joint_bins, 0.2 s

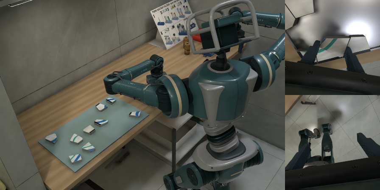R joints 147 65 -114 129 -55 99 -119, 293 -253 265, 0 0 -100, 0 -100 0, 110. L joints 80 33 -88 103 -99 89 65, 436 107 32, 0 0 -100, -8 -100 0, 58. Torso joints 364. Base. Camera -832 646 1033, 76 -27 -59, -37 -93 -6

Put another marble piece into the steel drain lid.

128 128 128 128 128 128 128 255 128 128 128 128 128 128 128 169 128 128 128 128
